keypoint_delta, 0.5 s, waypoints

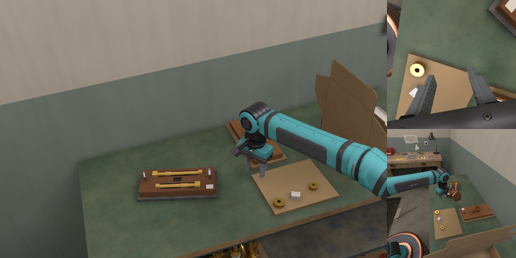R 132 1000 1044, -1 100 -1, -76 0 65, 50. Base. Camera 1138, -5 61 79, 100 8 0

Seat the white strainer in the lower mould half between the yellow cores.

R630550480516500529488500474 B500500500
